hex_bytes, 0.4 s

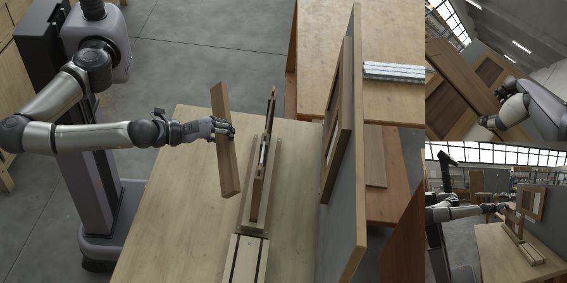R 21 819 766, 68 70 22, 72 -69 -5, 40, tips 13 9 105, 17 61 106, 3 61 105, -11 61 102. Base. Camera 1969, 0 74 67, 100 1 0

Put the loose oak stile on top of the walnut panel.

8A29FF7A34866A37B8B0B800800800800800800800800800800800800800800800
